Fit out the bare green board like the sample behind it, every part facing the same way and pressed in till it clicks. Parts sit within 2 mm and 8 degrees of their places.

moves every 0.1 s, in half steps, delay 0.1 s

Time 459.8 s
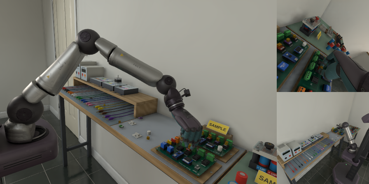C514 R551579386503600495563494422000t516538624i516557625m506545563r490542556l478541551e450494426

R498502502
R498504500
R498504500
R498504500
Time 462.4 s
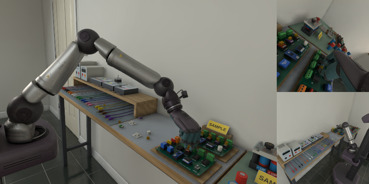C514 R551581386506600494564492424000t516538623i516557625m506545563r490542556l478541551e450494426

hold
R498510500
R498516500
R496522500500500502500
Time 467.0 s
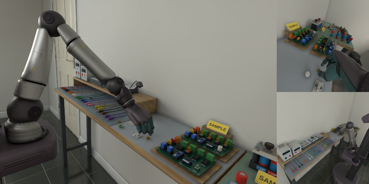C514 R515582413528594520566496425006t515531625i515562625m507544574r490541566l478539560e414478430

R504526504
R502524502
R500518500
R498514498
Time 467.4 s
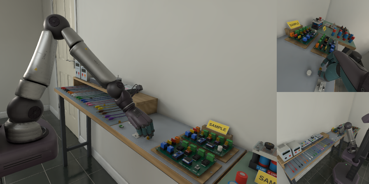C514 R516587414529594520566496425006t515531625i515562625m507544574r490541566l478539560e416481435

hold
hold
R500500498
Rt500506500i501496501
hold
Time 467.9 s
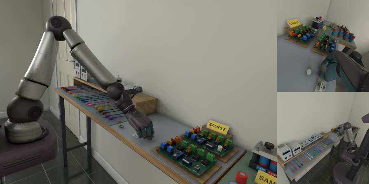C514 R516588414529594520566496425006t515532625i515562625m507544574r490541566l478539560e417482436

Rt500506500i501495500
Rt499506500i500493500
Rt500503499i500496499
Rt500507497i501491497m500500499r500500499l501500499
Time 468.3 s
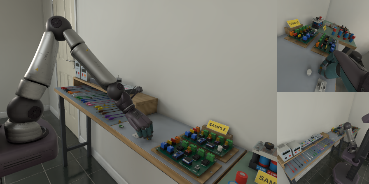C514 R516588414529594520566496425000t515537625i516558627m507544574r490541566l478539560e417482436

Rt501512495i502487494m500500497r500500497l501500497
Rt501510496i501495497
Rt501509497i501497497m500500497r500500497l501500497
Rt500507498i501495498m500500497r500500497l500500498
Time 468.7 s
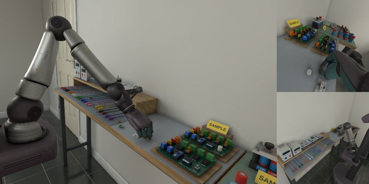C514 R516588414529594520566496425000t515537624i516557626m507544571r490540563l479539557e417482436

Rt500505499i501493498m500500497l500501498
Rm500500497r500501498
hold
Rr499501498l500501499
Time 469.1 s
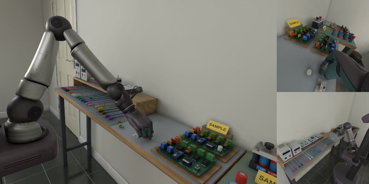C514 R516588414529594520566496425000t515537624i516557626m507544567r491541560l479540555e417482436

R498496500500498500500
R494484503500492502500
R487470509498484502500
R474464518494466503500
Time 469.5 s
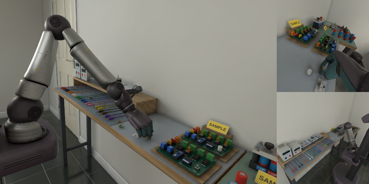C514 R515587415527594521568496427000t515537624i516557626m507544567r490541559l478541554e417481435

R465466527492450503500
R459478532491440505500
R459486530495438506500
R465492525498450504500
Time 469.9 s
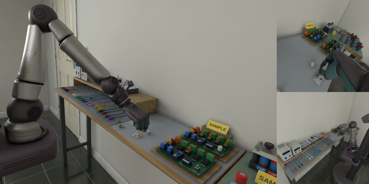C514 R509582420518596523587495450000t515537625i516557626m507544567r490541559l478541554e410475421

R476492518498462502500t501507498m500500499
R480496516498472500500t501506498l500500499
R485498513500476500500
R485500511500478502500
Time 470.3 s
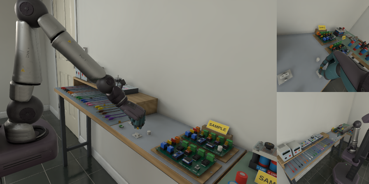C514 R504581423512596525596496472000t515537624i516557626m507544566r490541559l478541553e408473408

R485498511500480502500l501500500
R485498513498480502500
R485500513500480502500
R485500511500478502500
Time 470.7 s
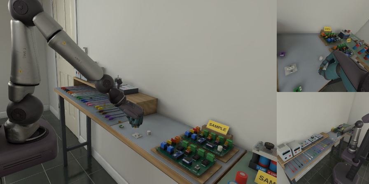C514 R502581425508596525599496484000t515537624i516557626m507544566r490542559l478541553e407472401

R487500511500478500500
R487498511500478500500e501502474
R487500513500480500500
R487498513500480500500
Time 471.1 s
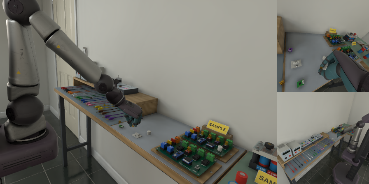C514 R499581427504597526600497497000t515537624i516557626m507544566r490542559l479541553e407472396

R483498514502474502500
R478498518504466502500e507506448
R474498522506460501500e510508441
R469496525506452501500e513512433
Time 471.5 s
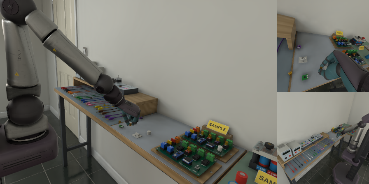C514 R496581430498596527599498513000t515537624i516557626m507544566r490542559l479541553e408473390

R465496529508446501500e520518422
R465496529508444501500
R467500527508448501500
R472504523506456501500t500507498i501492497
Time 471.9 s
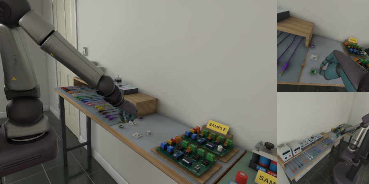C514 R489580435489595529590497543000t515537624i516557626m507544566r490542559l479541553e411475378

R478508518506466501500t500506498i501493498
R485512513506476501500i501494498
R489514507
R494512503502494500500
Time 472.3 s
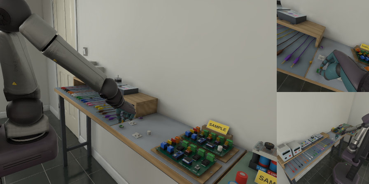C514 R486582438483594529580496560000t515537624i516557626m507544566r490542559l479541553e416480369

hold
hold
hold
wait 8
R498504500498502502500
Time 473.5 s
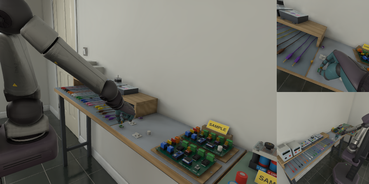C514 R485583439482594529579496561000t515537624i516557626m507544566r490542559l479541553e418481366

R498508500494504501500
R498510502
R498510502
R498508500
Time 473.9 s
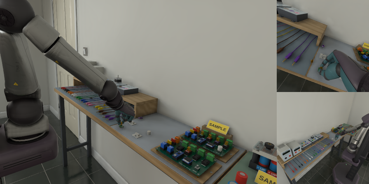C514 R485584439482594527580498560000t515537624i516557626m507544566r490542559l479541553e418480369

R500506498
hold
hold
hold
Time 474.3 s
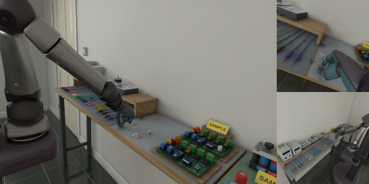C514 R485585439482595527580498560000t515537624i516557626m507544566r490542559l479541553e419480368

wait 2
R498500502
hold
R498502502500500502500
hold
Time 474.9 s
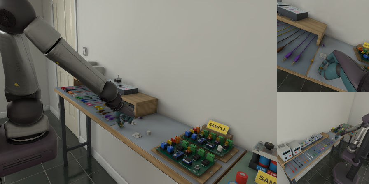C514 R485585439482595527580498560000t515537624i516557626m507544566r490542559l479541553e419480368

hold
Rt501507498i501492497
Rt501506499i501494498
R500500500t500502500i500498500
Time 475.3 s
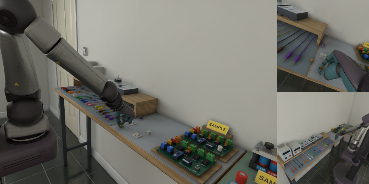C514 R485586439481594527580499560000t515537624i516557625m507544566r490542559l479541553e419480369

R500498500t500499500i500501500
Rt500497500i500503500
Rt500497500i500504500
hold
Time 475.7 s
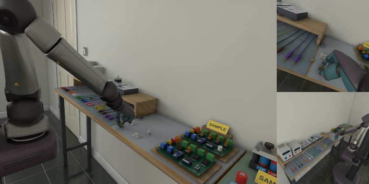C514 R485585439481594527580499560002t515535625i516559626m507544566r490542559l479541553e419480369

Rm500500502r500500502l500500502
Rt500499500m500501504r500500503l501498503
R498496500r500500504l501498503
R498486500m499501504l501498503
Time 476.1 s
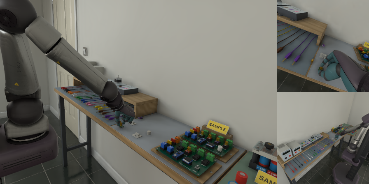C514 R485585439481594527580499560005t515533625i516562626m507544569r490541561l479540555e419480369

R498476500500498498500t500506500i500493500m499499505r500499504l500500504
R500478500500488496500
R498486500499476494500t500506500i501492500
R500494502499458490500t500505500i501494499r500500501
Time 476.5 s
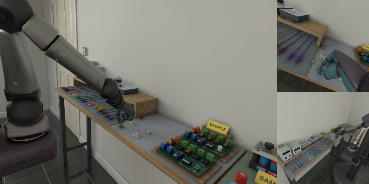C514 R485582439482595526578498563000t515538625i516556626m506544574r490540565l479539559e417479370

R500498502499446488500t500502499
R500500502499438486500t500507498i501492498m500500499r500500499l500500499
R498500502498434484500t501511496i502488496m500500497r500500497l501500497
R498500504498434484500t501509497i502491497
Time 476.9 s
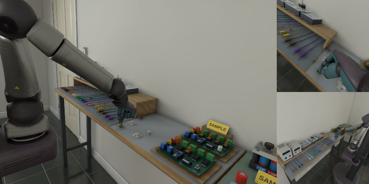C514 R485582439481596519553493585000t515541624i517552626m506544574r490540565l478539559e423484363

R498500504498434484500t501504499i501495499m500500497r500500497l501501497
R498498504497434486500m500500497r500500497l500500498
R498498502497434486500m500500497l500501498
R498498502497434486500i500497499r500501499
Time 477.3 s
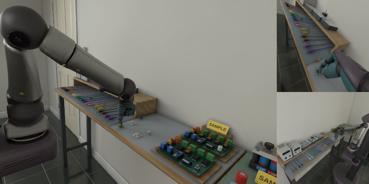C514 R485582439485598511514491599000t515540625i517550625m506544569r490540561l479539556e432490358

R496500502500434484500t500504499i500499500m500500501r500501501l500500501
R496500504500436484500m500500503r500500502l500499502
R496500502499440486500t500506498i500497499
R496498502497446488500i501495498m501500500l501500500
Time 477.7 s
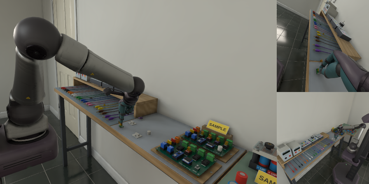C514 R485582440491599505474493596000t515540625i517552626m506544570r490541562l478539556e440496357

R498498502497452490500m500500498r500500499
R496498502499460490500m500500498l500501499
R496498502499470492500i501496499r500501498
R498498500499480494500m500500499l500500499
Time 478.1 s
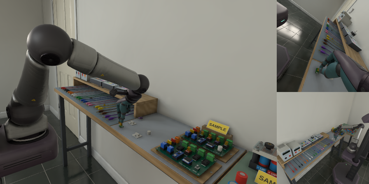C514 R485582440497600503447496585000t515541624i517552626m506544569r490541562l479540556e446499359

R498498500498486498500
R498500500
Rt500504498
hold
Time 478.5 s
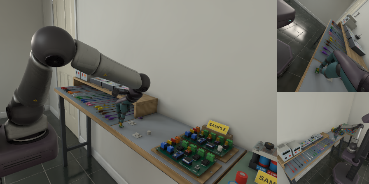C514 R485582440498600502441498580000t515541624i518552626m506544568r490541561l478540555e448500359

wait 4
Rt500504499
hold
hold
R500502500
R500504498
R500506498i500497499
R498508498
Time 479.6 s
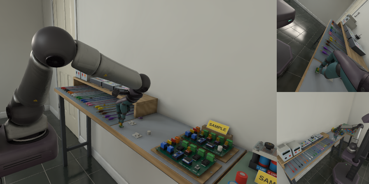C514 R485582440498600502441498580000t514541624i518552626m506544568r490541560l478540555e448500360

R498508500t500503499
R498508500t501504499i501496499
R498508498
R498510498t501505499
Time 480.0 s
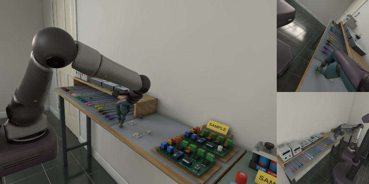C514 R485583440498600502441498580000t514541624i518552626m506544568r490541560l478540555e449500359

Ri500496499
hold
Ri500495498
hold
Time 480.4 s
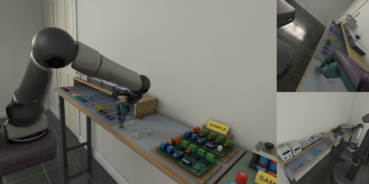C514 R485583440498600502441498580000t514541624i518551626m506544568r490541560l478540555e449501359

Rt501506499
hold
hold
hold
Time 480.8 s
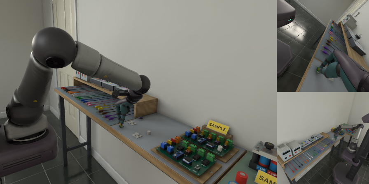C514 R485583440498600502441498580000t514541625i517552626m506544568r490541560l478540555e449501359

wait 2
R500512498500502500500
R500516498500504500500
R500518498500506500500
R500522496
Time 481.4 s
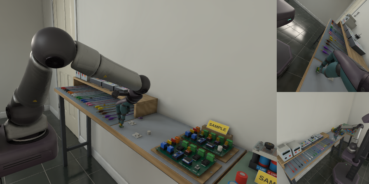C514 R485583439498600502442497581000t514542625i517552626m506544568r490541560l478540555e449500359

R500522496498504500500
hold
hold
hold
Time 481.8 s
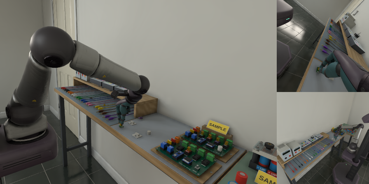C514 R485584439498600502444498583000t514542625i517552626m506544568r490541560l478540555e448500359

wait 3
R498512500500498500500
R498506500
R500498500500498500500
R500494500
R498492502
hold
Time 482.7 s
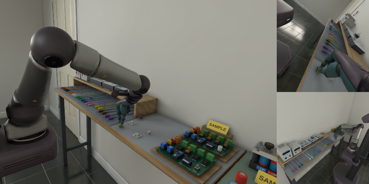C514 R485583439498600502443497582000t514541625i517552626m506544568r490541560l478540555e448500359

hold
hold
hold
R500498498502514500500t501504499i500495499
R500496496502530502500t501498499i499501500m500500503r500500502l500500502
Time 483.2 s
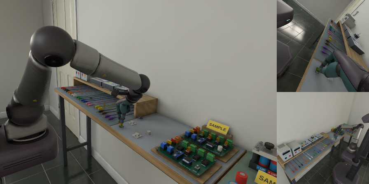C514 R485582440498600502443497582000t514541625i517552626m506544568r490541560l478540555e448500359

R500494496504548504500t501492500i499507500m500500505r500500503
R500490496504562504500t501490500i499510500m500500505r500501503
R500490496505568507500m500500503r500500502l500500502
R500490496505572507500t500496500r500500502
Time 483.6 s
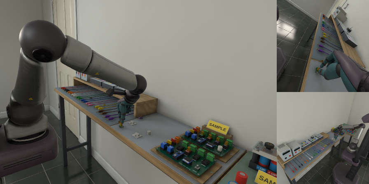C514 R485581439497600504465495593001t515535625i516558626m506543573r490542563l478540557e441496357

R500490496505572507500
R500490496503574508500r500499501l501500501
R500490496503574508500
R500492498503572510500r500499501
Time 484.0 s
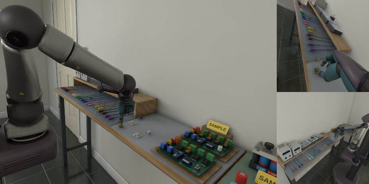C514 R485580439495600509509492599007t515531625i516562626m506544574r490541565l478540559e429489358

R498494498503570510500l500499501
R500494498503570510500
R500498496503564510500
R500502496501556508500
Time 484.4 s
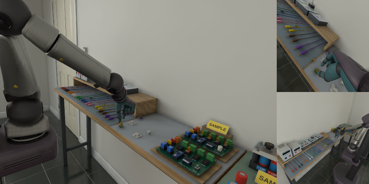C514 R486578439493599513551492586007t515531625i516562626m506544574r490540566l479539560e417481366

R500504496501546508500
R500506496501536506500
R500510498502522504500
R500514498500512502500
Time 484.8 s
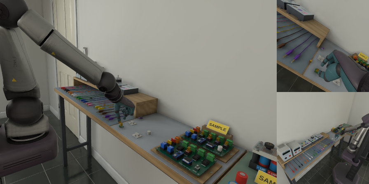C514 R486579438493598516575495566007t515531625i516562626m506544574r490540566l479539560e410476375

hold
hold
hold
hold
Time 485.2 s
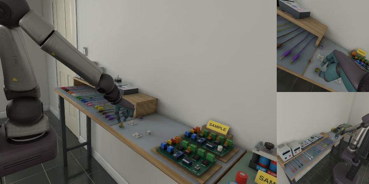C514 R486581438493598516578495562007t515531625i516562626m506544574r490540566l479539560e411476376

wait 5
R496510504
R493520505
R493526507
R496526504
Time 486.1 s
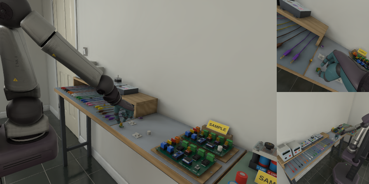C514 R485583439493598516578495563007t515531625i516562626m506544574r490540566l479539560e412476376

R498520502
R498514500
hold
hold
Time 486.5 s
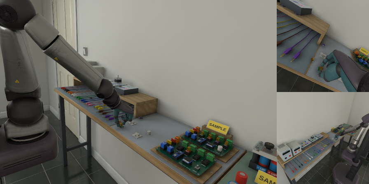C514 R485586439493598516578495563007t515531625i516562626m506544574r490540566l479539560e416478374

hold
Rt500506500i500494500
hold
Rt500506500i501493500
Rt500505500i501493500
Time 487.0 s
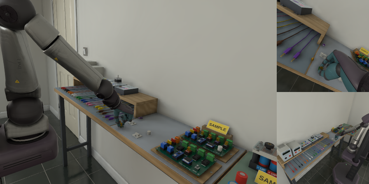C514 R485586439493598516578495563000t515536625i516558626m506543574r490540566l479539560e416478374

R500500500t500504498i501494498l500500499
Rt501509496i502489495m500500497r500500497l501501498
Rt501514494i502487494l501500497
Rt502515495i502489495m500500497r500500497l501501497
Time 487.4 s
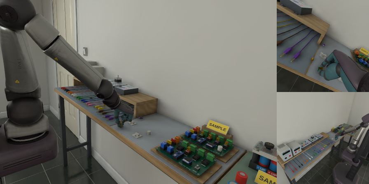C514 R485586439493598516578495563000t515535624i516554626m506544572r490540564l479539558e416478374

Rm500500497r500500497
Rt502513496i502488495m500500497r500500497l500500498
Rm500500497r500500497l500500498
hold
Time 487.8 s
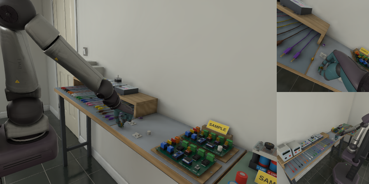C514 R485586439493598516578495563000t515537624i516556626m506544569r490540561l479540555e416478374

R500496498m500500497r500500497l500501498
R509478491500508500500
R524456480498518500500
R548442460496538502500m500500497r499501499l500501498
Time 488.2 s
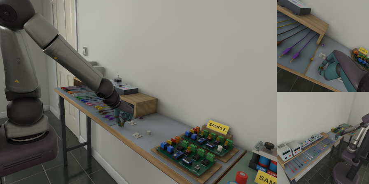C514 R486584438493598516579496560000t515537624i516556625m506544566r491540558l479541553e415477374

R570442445494552501500
R578456437496562500500
R578472439496562498500m500501499r500501499
R574486441496558498500
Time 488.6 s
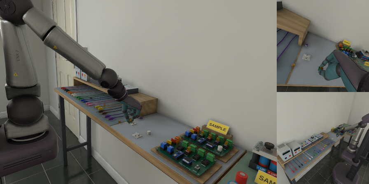C514 R498576429497599515594498533000t515537624i516556625m506544563r490541557l478541551e407473389

R574494443496556498500
R572498443496556498500r500502499
R574500441496558498500
R578500437498562498500
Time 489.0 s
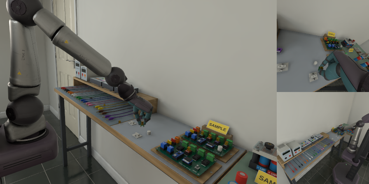C514 R511575419503599513600497500000t515537624i516556625m506545563r490543556l478541551e411473395

R583500434498566498500
R587500430500568496500
R589500428500568496500
R587500430500568496500e577528536
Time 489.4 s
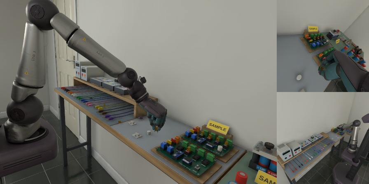C514 R526574407509599511592496461000t515537624i516556625m506545563r490543556l478541551e421475402

R579502435500562496500
R570504445500556496500
R557512455502546496500
R544518464502536496500
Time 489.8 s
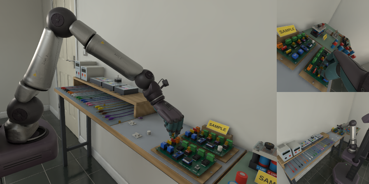C514 R540575397514599508572495430000t515537624i516556625m506545563r490543556l478541551e433480407

R529522475502524498500
R515520485500512498500
R505514492
hold
